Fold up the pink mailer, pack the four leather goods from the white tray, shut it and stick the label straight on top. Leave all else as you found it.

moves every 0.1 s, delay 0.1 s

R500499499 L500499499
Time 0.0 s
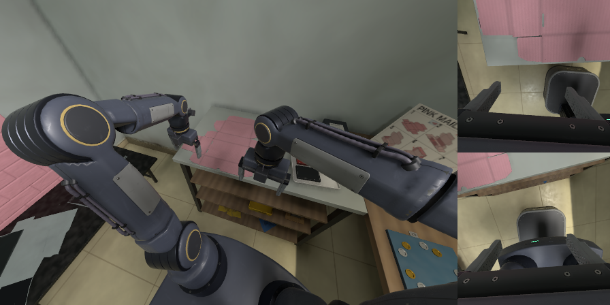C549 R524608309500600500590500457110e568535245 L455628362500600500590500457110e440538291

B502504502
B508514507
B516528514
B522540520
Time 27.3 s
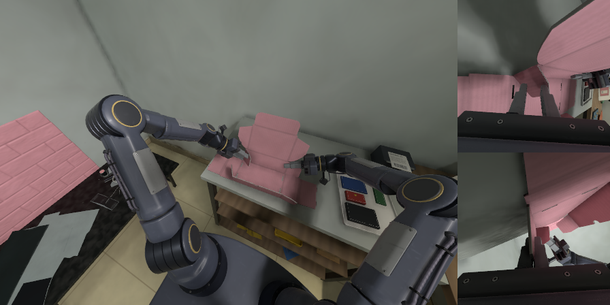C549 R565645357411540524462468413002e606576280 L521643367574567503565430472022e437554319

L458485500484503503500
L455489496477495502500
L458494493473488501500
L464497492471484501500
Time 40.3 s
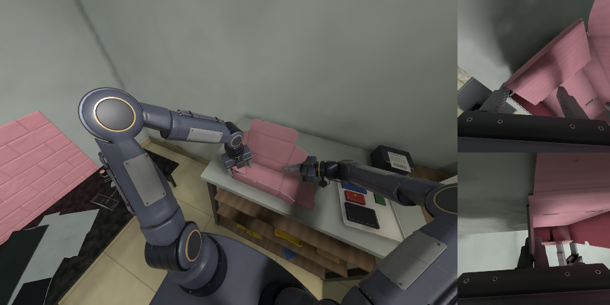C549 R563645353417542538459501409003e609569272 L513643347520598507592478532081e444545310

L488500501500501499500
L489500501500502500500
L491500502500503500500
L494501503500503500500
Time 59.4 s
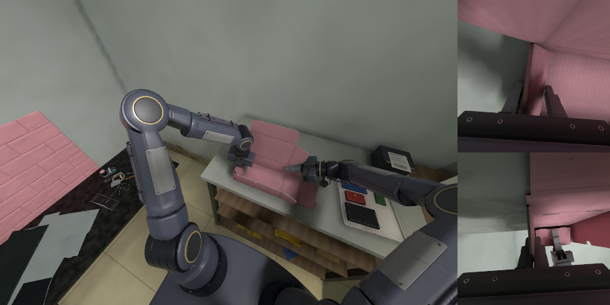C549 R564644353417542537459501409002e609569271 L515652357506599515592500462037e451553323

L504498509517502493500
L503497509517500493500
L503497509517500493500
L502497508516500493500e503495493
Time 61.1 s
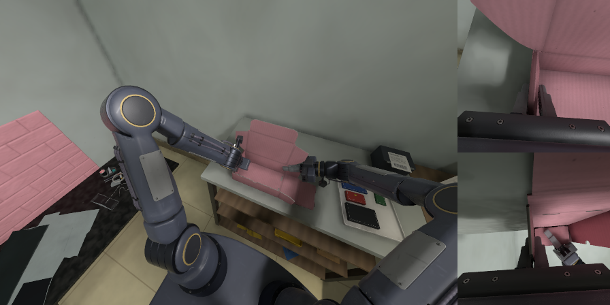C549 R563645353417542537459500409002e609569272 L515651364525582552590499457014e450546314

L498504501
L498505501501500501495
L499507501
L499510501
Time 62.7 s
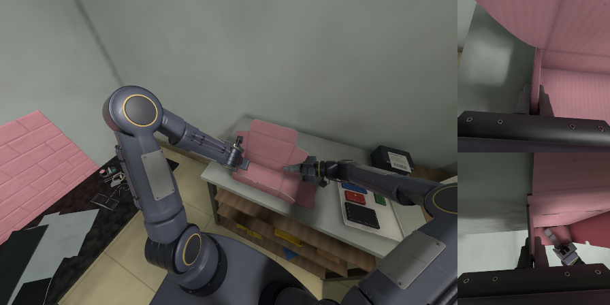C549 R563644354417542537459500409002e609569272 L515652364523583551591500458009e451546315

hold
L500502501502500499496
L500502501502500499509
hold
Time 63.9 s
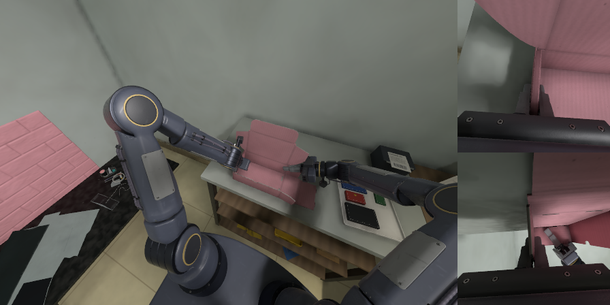C549 R564645353417542537459500409002e609569272 L515653364524583550590500457009e451547316

L499510501
L499511502
hold
hold
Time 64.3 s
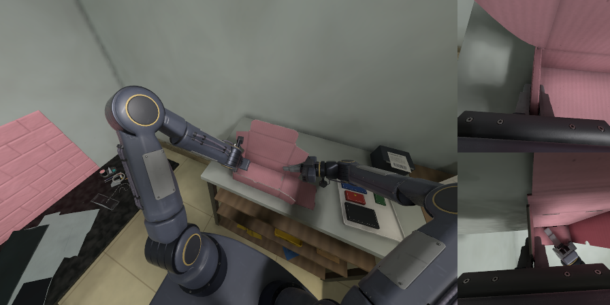C549 R564645354417542537459501409002e609569272 L515653365523583550590501457010e452547316

L499511501
hold
hold
hold
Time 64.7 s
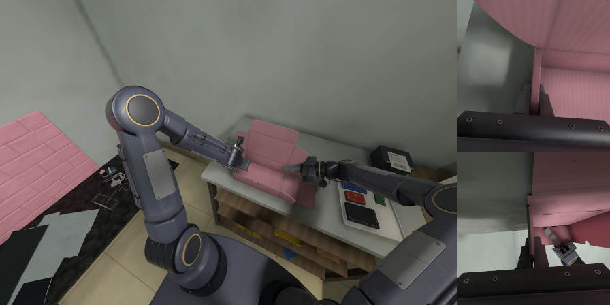C549 R564645354417542537459501409002e609569272 L515653365523583550590501457010e452547316

hold
hold
hold
hold
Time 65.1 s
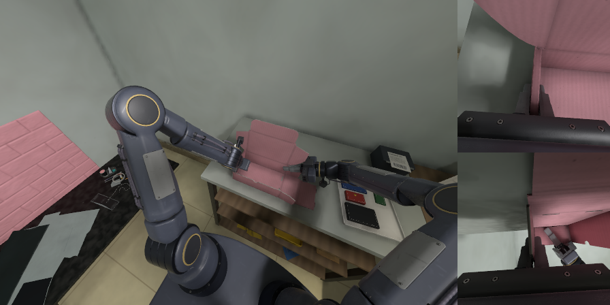C549 R564645354417542537459501409002e609569272 L515653365523583550590501457010e452547316

hold
hold
hold
L499512501
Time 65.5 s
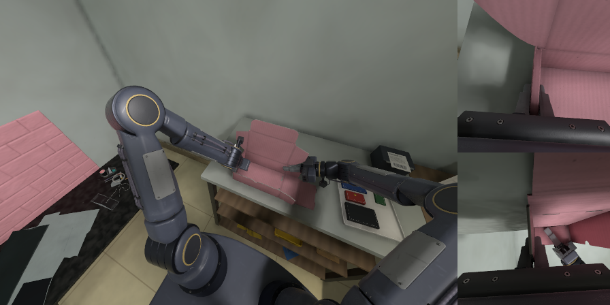C549 R564645354417542537459501409002e609569272 L515653365523583550590501457010e452547316

L499513501
L499514501
L499515501
hold
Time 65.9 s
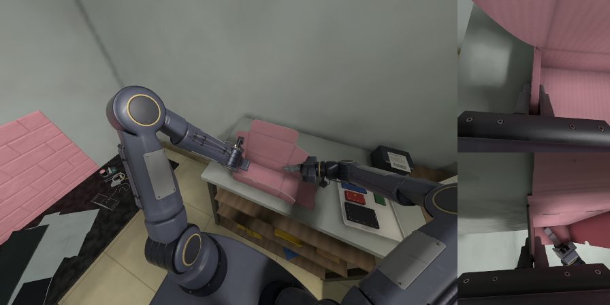C549 R564645354417542537459501409002e609570273 L515653365523583551590502456010e452547317

L498516501
hold
L498516501500498498508
hold
hold
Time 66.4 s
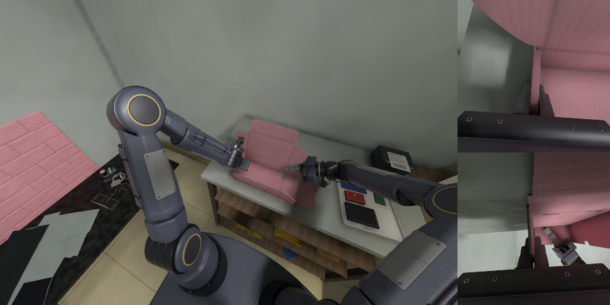C549 R564645354417542537459501409002e609570273 L515653365523583551590502455010e452547317

hold
hold
hold
hold
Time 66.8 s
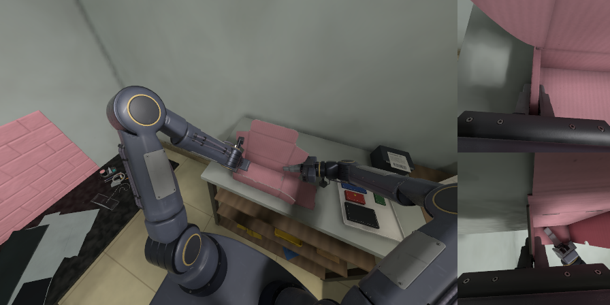C549 R564645354417542537459501409002e609570273 L515653365523583551589502455010e452547317

hold
hold
hold
hold
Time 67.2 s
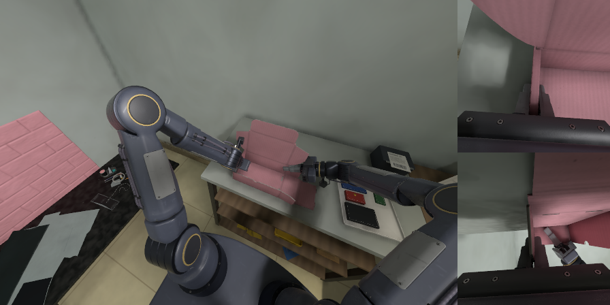C549 R564645354417542537459501409002e609570273 L515653365524583551589502455010e452547317

L498516501
hold
hold
hold
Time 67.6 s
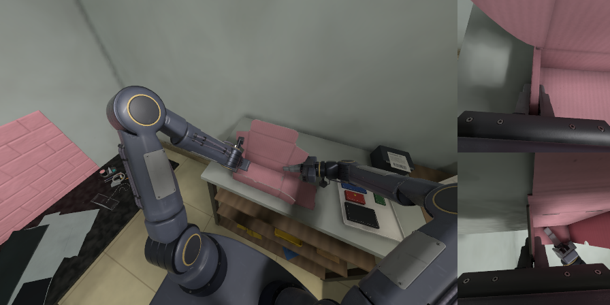C549 R564645354417542537459501409002e609570273 L516653365524583551589502455010e452547317

hold
hold
hold
hold
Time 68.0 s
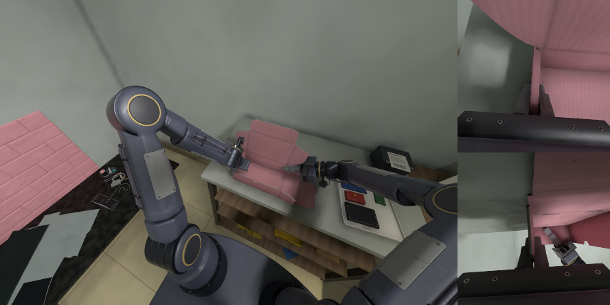C549 R564645354417542537459501409002e609570273 L516653365524583551589502455010e452547317

hold
hold
hold
hold
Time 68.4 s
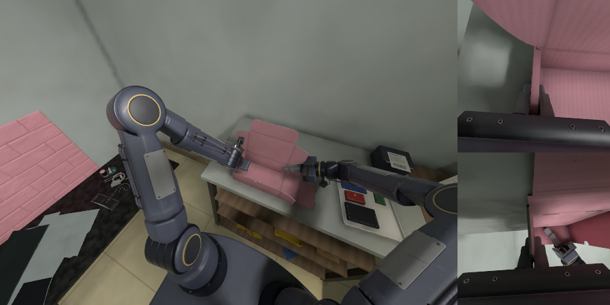C549 R564645354417542537459501409002e609569273 L516653365524583551589502455010e452547317

hold
hold
hold
hold
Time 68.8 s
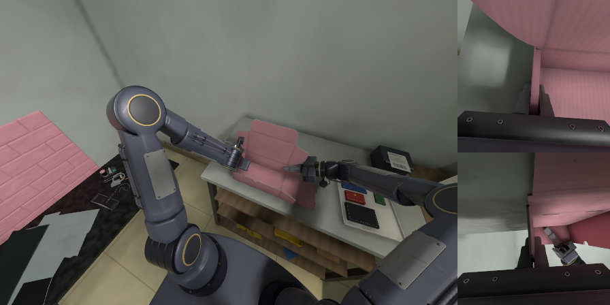C549 R564645354417542537459501409002e609569273 L516653365524583551589502455010e452547317

hold
hold
hold
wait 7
R501500500501499499540 L498512501500498498490
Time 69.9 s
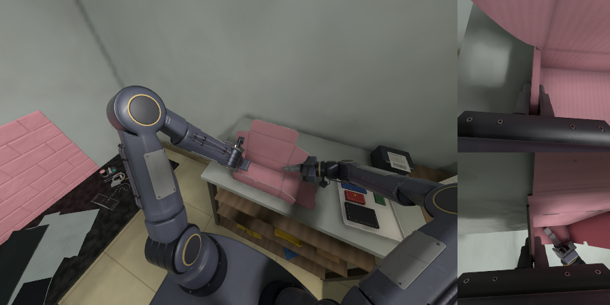C549 R564645354417542537459501409002e609569273 L516653365524583551589502455010e452547317

R502500499501499499540 L498509501
R511501493500500498540 L498505501
R521501486499501497539 L499502501
R524501481498502497500 L499500501
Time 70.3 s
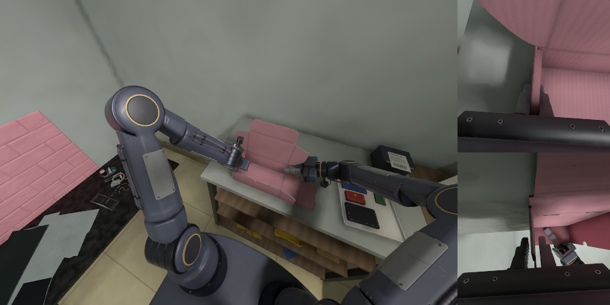C549 R565645353418542538459501409017e609569271 L515653364524583550590500457009e451547316

R521501478498502497500 L499499501
R509502475
R494501473
R482501476
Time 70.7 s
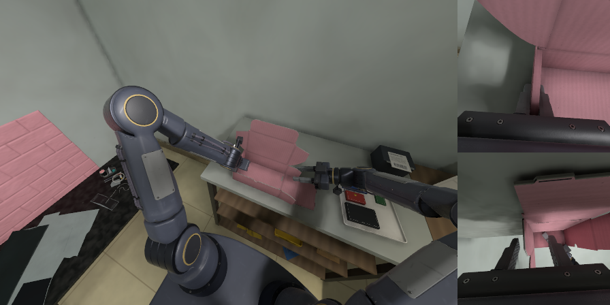C549 R574645344421547539456501410048e611565264 L515653364524583551590500457009e451547316

R474500482
R469500492
R469500501
R474500510
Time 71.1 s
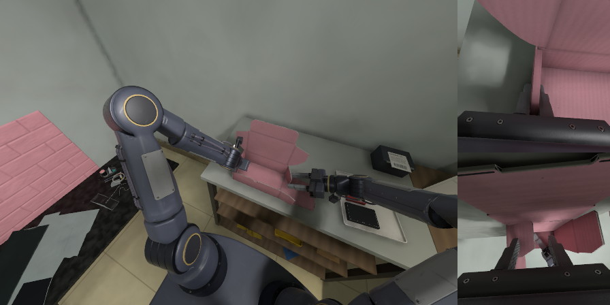C549 R565645336421547539456501410048e609561260 L515653364524583551590500456009e451547316

R478500516
R484500519
R489500518500500500500
R494500512
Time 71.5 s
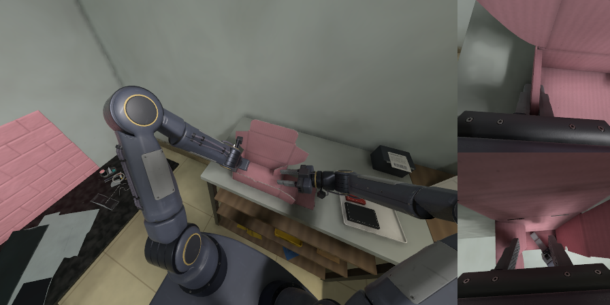C549 R556646342421547539457501410048e607562265 L515653364524583551590500457009e451547316

hold
hold
hold
R514499489500500500460
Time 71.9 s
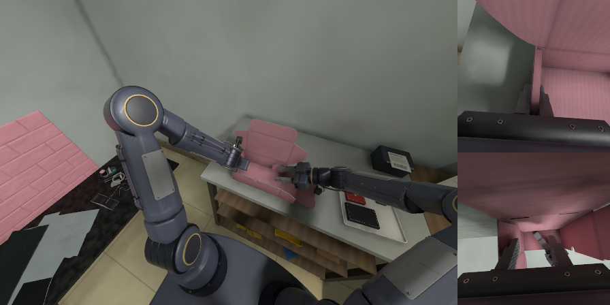C549 R554646345421547539456501410048e607563267 L515653364523583551591500458009e451547316

R528499478500500500460
R539498469500500499460
R540497463500500499460 L500500500501500500500
R530496456500500500470
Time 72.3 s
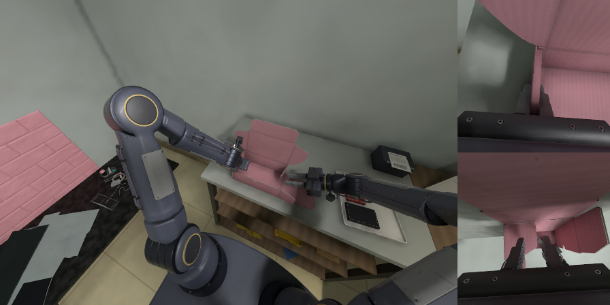C549 R566645336421547539456501410023e609561261 L515653364524583551590500457009e451547316

R517496449
R501499447
R490503448
R479505463
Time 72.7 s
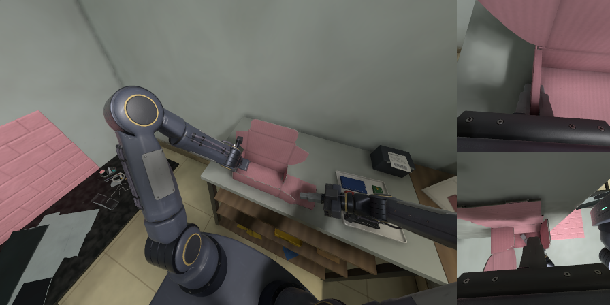C549 R571644315421547540456501410000e610555247 L515653364524583551590500457009e451547316

R472506482
R474504502
R481501517
R494499526
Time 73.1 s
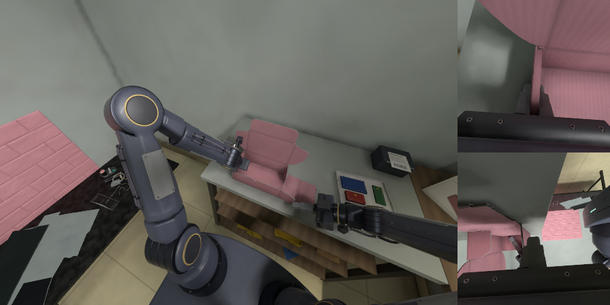C549 R562646310421547539456501410000e608553244 L515653364524583550590500457009e451547316

R504497528
R504497529
R497497529
R488497527
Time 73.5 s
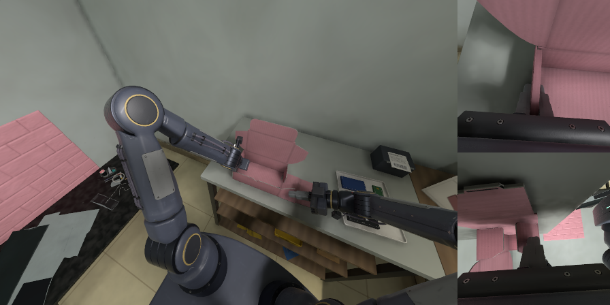C549 R562646322421547539457500410000e609556251 L515653365523583551591500458009e451547316

R481497523
R476499514
R474500504
R475501498
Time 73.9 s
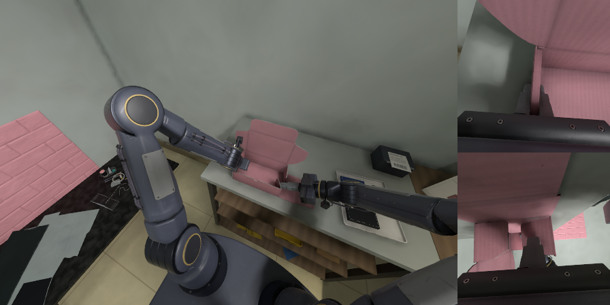C549 R554645330421547539456500410000e608557257 L515653364523583551591500458009e451547316

R478501496
R486501496
R496499499
R513498503
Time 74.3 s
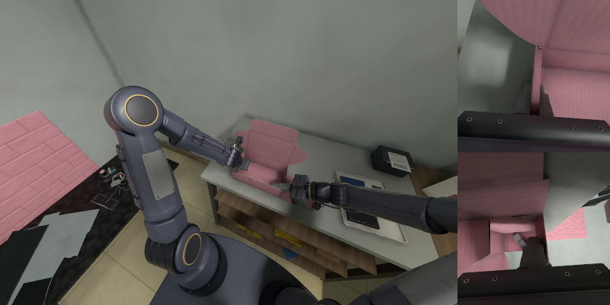C549 R547645329421547539456501410000e607557259 L515653364524583551590500457009e451547316

R529497504
R540495496
R545493486
R544491477 L499499500501500498500
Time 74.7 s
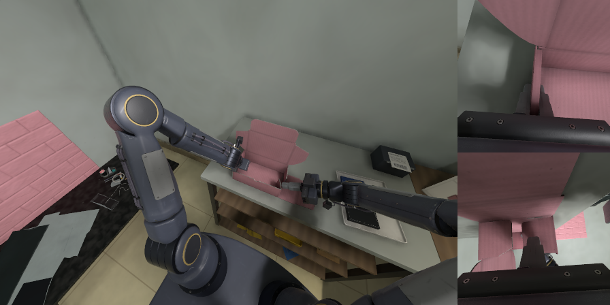C549 R559644329421547539456501410000e608557256 L515653364524583550590500457009e451547316

R540491471 L499499501499500496500
R537492467 L499499501498500494500
R536492465 L499499501498500494500
R534492466 L499499500498500494500
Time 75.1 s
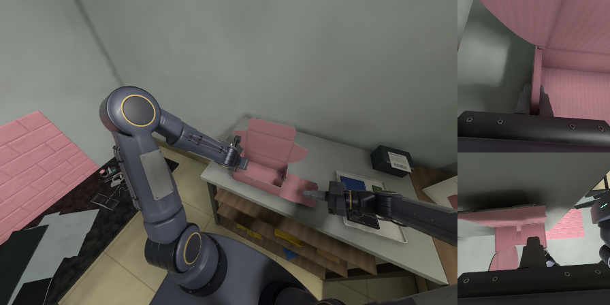C549 R577640317421547539456501410000e609554246 L515653365529583549590494457009e450547315

R530493470 L499500500498500494500
R525494475 L499500500498500495500
R518496482
R508497491 L500499500501500498500
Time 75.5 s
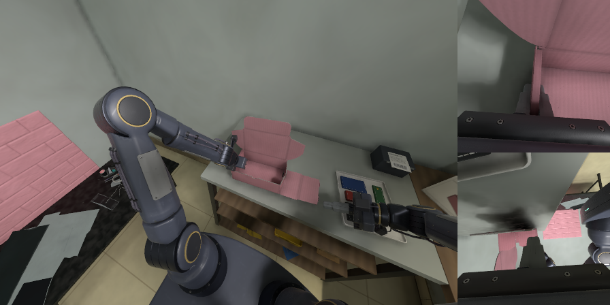C549 R589638305421547539456501410000e608552238 L514653365534582545589486457009e447547314

R502499496
hold
hold
R499499500
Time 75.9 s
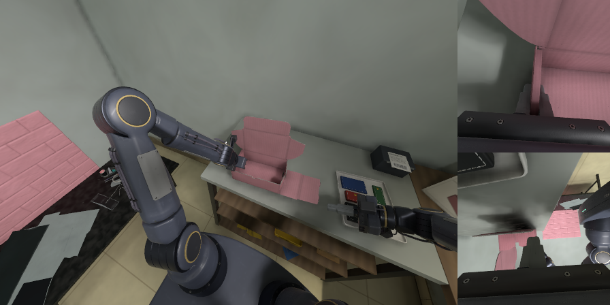C549 R590638304421547539456501410000e608551237 L514653365535582545589486457009e447547314

hold
R499499501
hold
hold
hold
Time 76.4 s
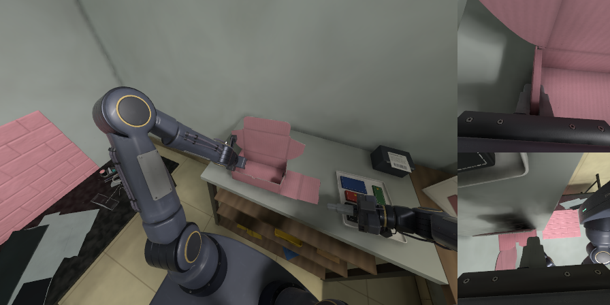C549 R590637304421547539456501410000e608551237 L514653365535582545589486457009e447547314

R499506499500500500540
R499513499500500500540
R500518500500500500540
R500518500500500500540
R497516501500500500540
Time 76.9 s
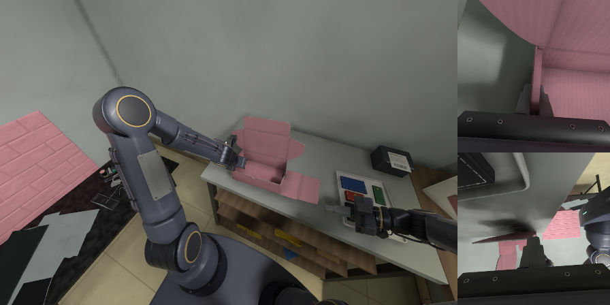C549 R590642304421547539456501410000e611554239 L514653365535582545589486457009e447547314

R492515503500500499540
R485509506500500499540
R479503509500500500538
R477499511
